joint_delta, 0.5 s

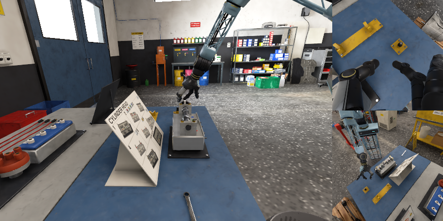R joints -2 50 -1 101 56 -5 43, 878 -1 154, 52 -6 -85, -14 -99 -1, 35, tips 0 -35 175, 30 120 161, 0 23 177, -30 121 160. Torso joints 708. Base. Camera 256 944 465, 60 -73 -33, -78 -62 -3

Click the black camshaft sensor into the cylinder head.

R689560693482210408543493t500504501i500503497m500506501r500505496 T501 B500500500
